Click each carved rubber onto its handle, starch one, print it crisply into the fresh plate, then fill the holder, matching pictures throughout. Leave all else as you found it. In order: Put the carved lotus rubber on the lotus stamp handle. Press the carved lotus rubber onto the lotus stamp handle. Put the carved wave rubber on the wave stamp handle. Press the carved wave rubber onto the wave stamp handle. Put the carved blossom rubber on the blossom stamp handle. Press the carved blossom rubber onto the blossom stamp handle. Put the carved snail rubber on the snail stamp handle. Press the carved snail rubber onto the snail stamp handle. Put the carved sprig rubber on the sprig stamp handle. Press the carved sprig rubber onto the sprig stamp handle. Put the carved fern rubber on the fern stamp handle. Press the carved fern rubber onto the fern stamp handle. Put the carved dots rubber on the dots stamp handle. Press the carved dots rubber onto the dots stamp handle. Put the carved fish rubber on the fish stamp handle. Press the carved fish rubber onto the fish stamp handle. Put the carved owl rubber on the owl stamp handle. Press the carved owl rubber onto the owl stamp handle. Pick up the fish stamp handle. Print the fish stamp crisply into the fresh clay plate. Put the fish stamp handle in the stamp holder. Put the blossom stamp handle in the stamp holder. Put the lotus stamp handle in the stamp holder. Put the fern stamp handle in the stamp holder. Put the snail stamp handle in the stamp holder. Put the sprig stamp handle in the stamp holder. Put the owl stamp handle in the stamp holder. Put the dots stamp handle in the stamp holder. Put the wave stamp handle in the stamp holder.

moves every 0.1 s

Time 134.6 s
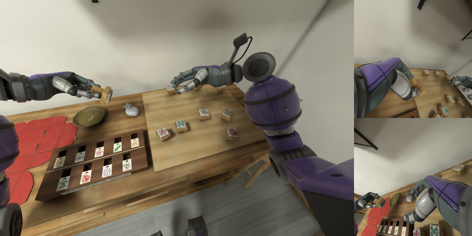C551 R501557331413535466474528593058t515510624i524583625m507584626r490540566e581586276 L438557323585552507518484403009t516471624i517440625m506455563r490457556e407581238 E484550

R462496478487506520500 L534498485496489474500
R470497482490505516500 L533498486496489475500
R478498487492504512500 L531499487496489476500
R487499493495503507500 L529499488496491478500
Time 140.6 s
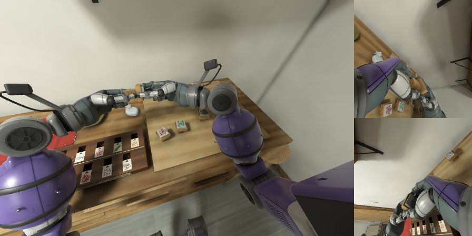C551 R475553318403497474475537589037t515521624i524573625m506572625r490542556e562599266 L467554316596500529526462411017t515476624i516431626m507457573r490460566e431599228 E484550

L485500496
L478500494
L475500493
L477500493
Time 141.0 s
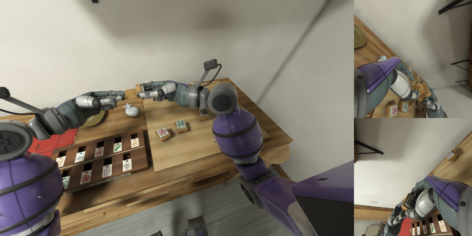C551 R475553318403497474475537589037t515521624i524573625m506572625r490542556e562599266 L458554314596500529527462411017t515476624i516431626m507457574r490460566e428599225 E484550

L481500494
L489500496
hold
hold
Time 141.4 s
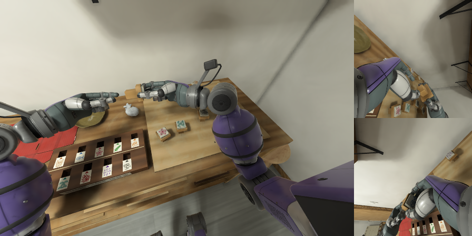C551 R475553318403497474475537589037t515521624i524573625m506572625r490542556e562599266 L454554312596500529527462411017t515476624i516431626m507457574r490460566e425598223 E484550

hold
hold
B500503500
B499506500
L499500500 B498509500
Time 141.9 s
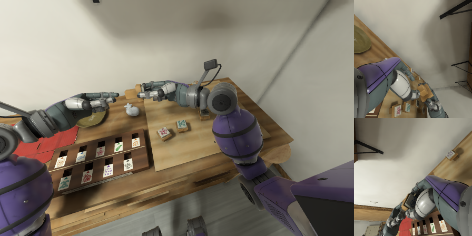C551 R475553318403497474475537589037t515521624i524573625m506572625r490542556e561599265 L454554312596500529527462411017t515476624i516431626m507457574r490460566e425598223 E484550

B498512500
B498516500
B497519500
B497521500
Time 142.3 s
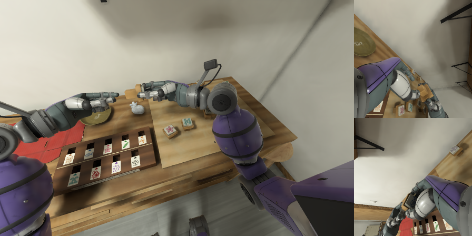C551 R475553318403497474475537589037t515521624i524573625m506572625r490542556e561599265 L454554312596500529527462411017t515476624i516431626m507457574r490460566e425598223 E484550

B496523500
B496526500
B496529500
B496531500
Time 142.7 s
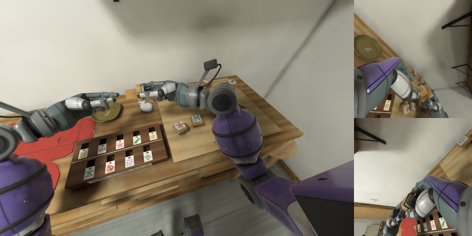C551 R475553318403497474475537589037t515521624i524573625m506572625r490542556e563599266 L454554313596500529527462411017t515476624i516431626m507457574r490460566e426598224 E484550

B495533500
B494534500
B494536500
B494539499
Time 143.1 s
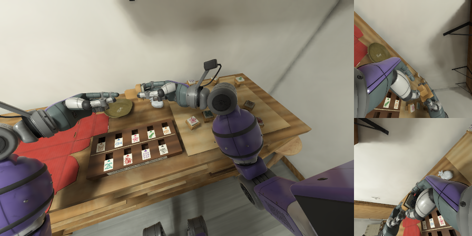C551 R475553318403497474475537589037t515521624i524573625m506572625r490542556e563599267 L454554313596500529527462411017t515476624i516431626m507457574r490460566e427598224 E484550

B495539499
B494541500
B494541500
B494541500
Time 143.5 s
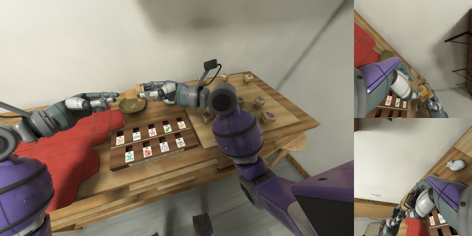C551 R475553318403497474475537590037t515521624i524573625m506572625r490542556e564599267 L454554313596500529527462411017t515476624i516431626m507457574r490460566e427598224 E484550

B494541500
B493541500
B493541500
B494541500
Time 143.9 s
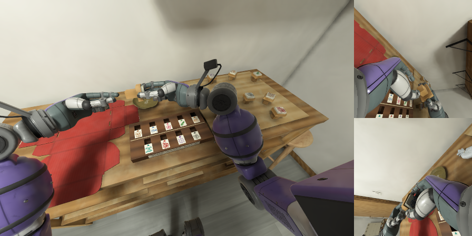C551 R475553318403497474475537589037t515521624i524573625m506572625r490542556e561599266 L454554313596500529527462411017t515476624i516431626m507457574r490460566e425598223 E484550

B494540500
B494539500
B494538500
B495536500
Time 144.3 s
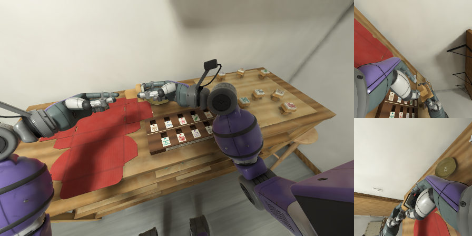C551 R475553318403498474475537590037t515521624i524573625m506572625r490542556e563599267 L454554313596500529526462411017t515476624i516431626m507457574r490460566e427598224 E484550

B495535499
B495533499
B495531500
B496529500
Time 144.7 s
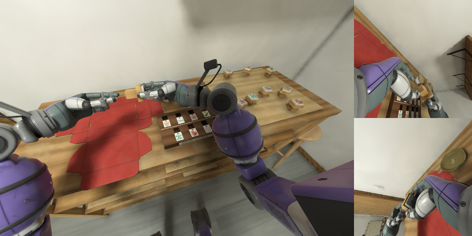C551 R475553318403498474475537590037t515521624i524573625m506572625r490542556e563599266 L454554313596500529526462411017t515476624i516431626m507457574r490460566e426598224 E484550

B496527500
B496524500
B497521500
B497518500
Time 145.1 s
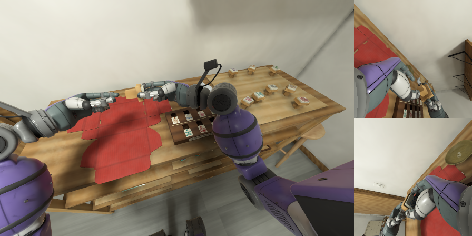C551 R475553318403498474475537590037t515521624i524573625m506572625r490542556e562599266 L454554313596500529526462411017t515476624i516431626m507457574r490460566e425598224 E484550

B498515500
B498512500
B499509500
B499506500
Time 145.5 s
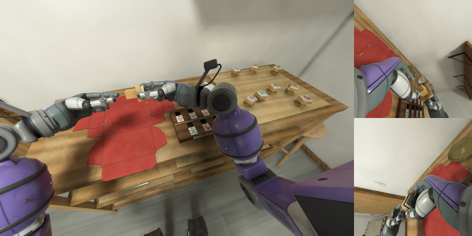C551 R475553318403497474475537590037t515521624i524573625m506572625r490542556e562599266 L454554313596500529526462411017t515476624i516431626m507457574r490460566e425598223 E484550

hold
hold
hold
E495500
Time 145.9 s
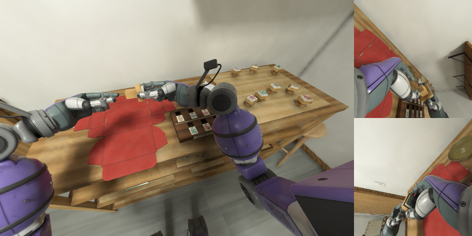C551 R475553318403497474475537589037t515521624i524573625m506572625r490542556e561599266 L454554313596500529527462411017t515476624i516431626m507457574r490460566e425598223 E484550

E474500
E442500
E410500
E391500
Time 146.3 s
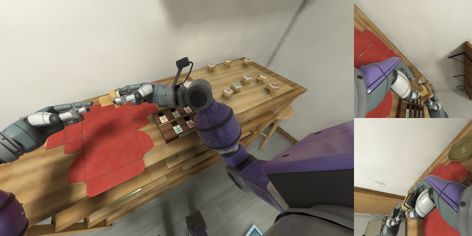C551 R454553309412497452455537581037t515521624i524573625m506572625r490542556e551599279 L436554299586500551547462420017t515476624i516431626m507457574r490460566e428598206 E470550

E392500
Ri499489498m500490498r500501500 E415500
hold
hold
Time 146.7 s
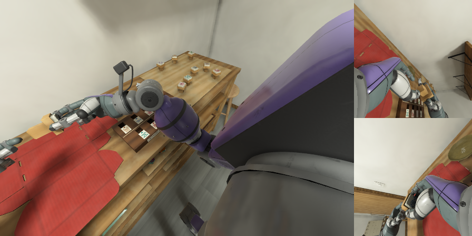C551 R431553290433497426431537562037t515521624i524573625m506572626r490543556e532599293 L416554275565500576570462440017t515476624i516431626m507457574r490460566e440598184 E451550

hold
hold
hold
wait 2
R501489502502500499500 L497489498499501502500
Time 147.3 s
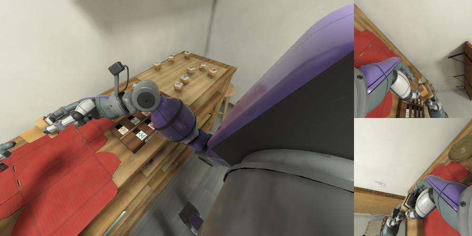C551 R429553288435497424429537560037t515521624i524573625m507572626r490543556e530599294 L415554272563500578572462442017t515476624i516431626m507457574r490460566e441598182 E449550

R503480506506499497500 L493479495497502505500
R506488515514497493500 L481484487492504512500
R509505523521495488500 L469497479487506518500
R511515528525494486500 L463505473484507522500
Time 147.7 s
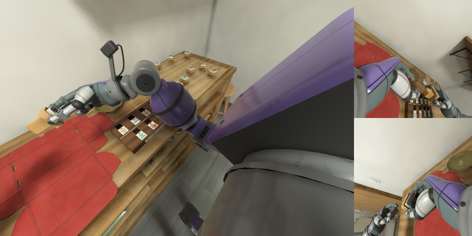C551 R431551294438517423430533564037t515521624i524573625m507572626r490543556e528591307 L408550267566518573574467442017t515476624i516431626m507457574r490460566e428590179 E449550

R512518529526493485500 L462508472484508524500
R512519528526493485500 L463510473483508525500e473469484
R512520528527494485500 L463511473483508525500
R512521528527494486500 L462511473483508525500
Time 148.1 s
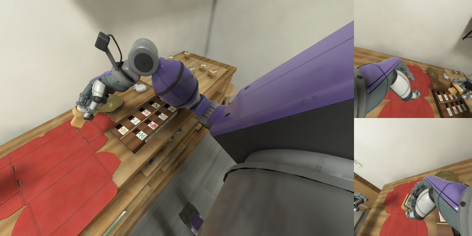C551 R436559304451552430430524567037t515521624i524573625m507572626r490543556e532580320 L394554257562552559577478440017t515476624i516431626m507457574r490460566e416577172 E449550

R512521527527494485500 L462511472483509525500
R511521527527494485500 L463511473483508525500
R511521526527494485500 L465512474483508524500
R511522526527493485500 L464513474482508525500
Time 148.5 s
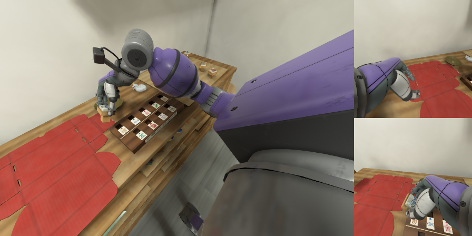C551 R442569317471583453428513568037t515521624i524573625m507572626r490543556e534571327 L378560244544582536575489435017t515476624i516431626m507457574r490460566e410566166 E449550

R511522525526493486500 L465513474483508525500
R510521524525494487500 L468512476485508523500
R509521521523495488500 L470511477486507521500
R507521515517496490500 L476509482488506517500
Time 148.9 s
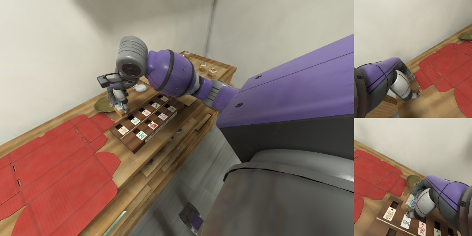C551 R447580329494599490423502564037t515521624i524573625m507572626r490543556e536566330 L361567232513599509568498427017t515476624i516431626m507457574r490460566e409560161 E449550

R505520510511498493500 L482507486491504514500
R503513505506499497500 L490505493495502508500
R501505502 L496502497
hold
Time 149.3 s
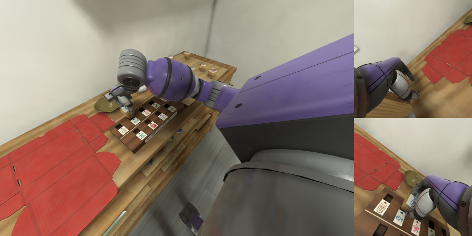C551 R449585333500600500421500562037t515521624i524573625m507572626r490543556e537567330 L356569227500600500566500424017t515476624i516431626m507457574r490460566e409559158 E449550

hold
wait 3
R500501500500498500500
R499503501500495500500
R499504502500495500500
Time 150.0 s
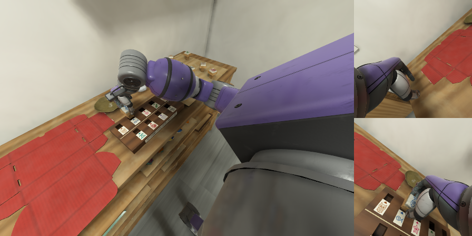C551 R449586333500600500420500559037t515521624i524573625m507572626r490543556e538567330 L356569227500600500566500425017t515476624i516431626m507457574r490460566e409559158 E449550

R500505501
R500506500
R500506500
R500506500
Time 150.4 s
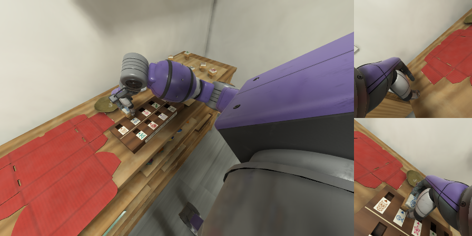C551 R449588333500600500418500558037t515521624i524573625m507572626r490543556e539567329 L356569227500600500566500425017t515476624i516431626m507457574r490460566e409559158 E449550

R500506500
R500506500
R500506500
R500506500
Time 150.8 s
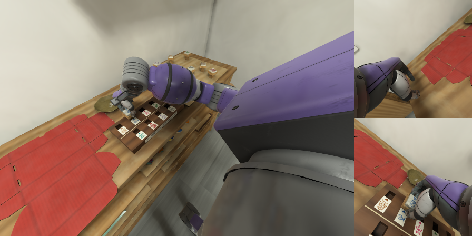C551 R449591333500600500418500558037t515521624i524573625m507572626r490543556e539568329 L356569227500600500566500425017t515476624i516431626m507457574r490460566e409559158 E449550

R500505500
R500504500
R500503500
R500502500
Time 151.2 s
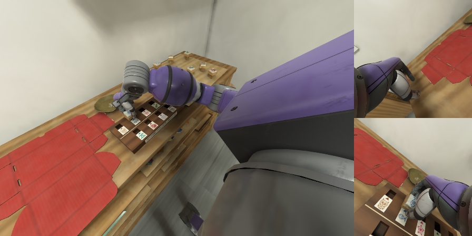C551 R449593333500600500418500558037t515521624i524573625m507572626r490543556e540569328 L356569227500600500566500425017t515476624i516431626m507457574r490460566e409559158 E449550

hold
hold
hold
Rt501510498i499495499m500495498
Rt500501500i500499500m500499500
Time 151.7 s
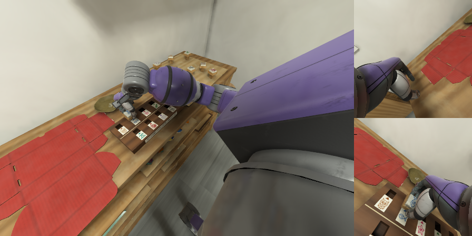C551 R449593333500600500418500558038t515520624i524573625m507572626r490543556e540569328 L356569227500600500566500425017t515476624i516431626m507457574r490460566e409559158 E449550

R500499500t500499500i500501500m500501500
Rt500499500i500502500m500502500
Rt500499500i500503500m500502500
Rt500498500i500503500m500503500
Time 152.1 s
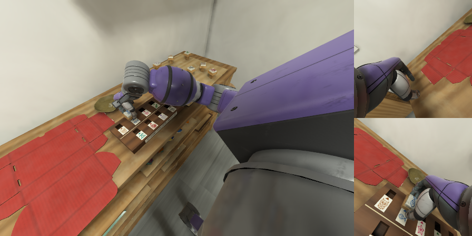C551 R449593333500600500418500558042t515518624i524576625m507575626r490543556e540569328 L356569227500600500566500425017t515476624i516431626m507457574r490460566e409559158 E449550

Rt500497500m500503500
R501497501t500496500i500503500m500505500r500499501
R504488503500499500500t500495500i500504500m500506499r500498505
R511483510500498500500m500504499r500499505
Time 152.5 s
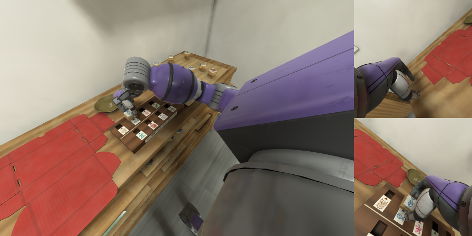C551 R450590334500600500418500557052t515513624i524580625m507581626r490542559e540568329 L356569227500600500566500425017t515476624i516431626m507457574r490460566e409559158 E449550

R523486522500497500500t500498500r500499505
R533492533500496500500r500499505
R539495539500495500500r500499505
R541495541500495500500
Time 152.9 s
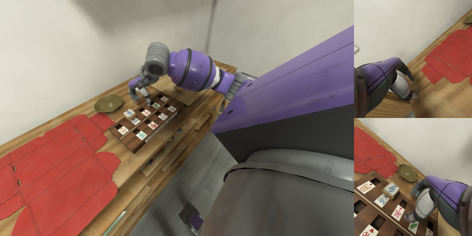C551 R464586347500600500414500552054t515512624i524581625m507582625r490540565e554560331 L356569227500600500566500425017t515476624i516431626m507457574r490460566e409559158 E449550

R542496540499495500500
R542496540499495500500
R542496541500495500500
R542496541500495500500
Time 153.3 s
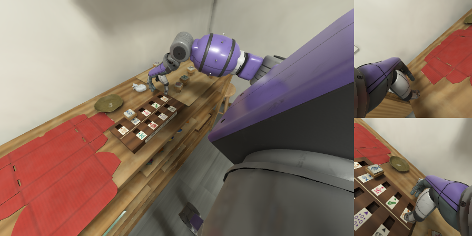C551 R481585364500600500411500545054t515512624i524581625m507582625r490541566e571547329 L356569227500600500566500425017t515476624i516431626m507457574r490460566e409559158 E449550

R541496540500495500500
R541495540500495500500
R538496537500495500500
R531499530500496499500
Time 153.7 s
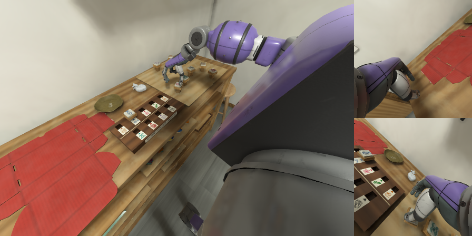C551 R495583378500600499408500539054t515512624i524581625m507582625r490541566e578534328 L356569227500600500566500425017t515476624i516431626m507457574r490460566e409559158 E449550

R522506521
R514509513501498500500e501495500
R506507505501499500500
hold
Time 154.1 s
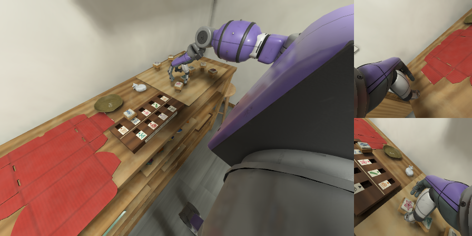C551 R502585385500600500407500537054t515512624i524581625m507582625r490541566e579532327 L356568227500600500566500425017t515476624i516431626m507457574r490460566e409559158 E449550

hold
hold
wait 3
R500505500
R500510500
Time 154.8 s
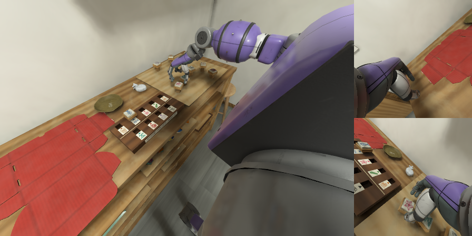C551 R502586385500600500407500537054t515512624i524581625m507582625r490541566e579533327 L356568227500600500566500425017t515476624i516431626m507457574r490460566e409559158 E449550

R500514500
R500515500
R500512500
R500509500
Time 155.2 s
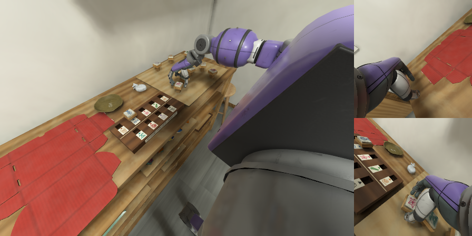C551 R502591385500600500407500537054t515512624i524581625m507582625r490541566e578535327 L356569227500600500566500425017t515476624i516431626m507457574r490460566e409559158 E449550

hold
hold
hold
R500500500500499500500t500503500i500497500m500497500
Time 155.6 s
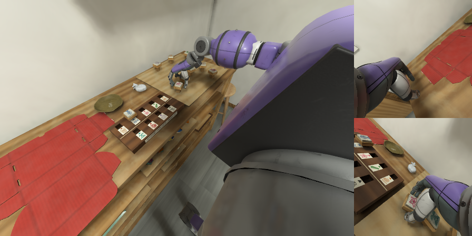C551 R502592385500600500407500537054t515512624i524581625m507582625r490541566e578536327 L356569227500600500566500425017t515476624i516431626m507457574r490460566e409559158 E449550

Rt500505500i500495500m500495500
Rt500505500i500495500
Rt500505500i500495500m500495500
Rt500504500i500495500m500495500
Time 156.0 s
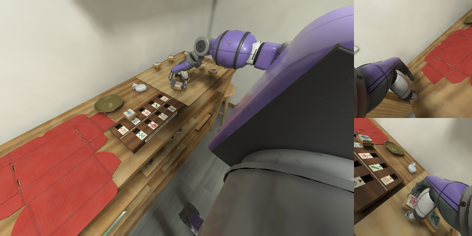C551 R502592385500600500407500536044t515517624i524575625m507576625r490541566e578536327 L356569227500600500566500425017t515476624i516431626m507457574r490460566e409559158 E449550

Rt500504500i500495500m500495500
Rt500499500i500495500m500495500
Rt500503500i500499500m500499500
Rt501512498i499496499m499496499r500500498
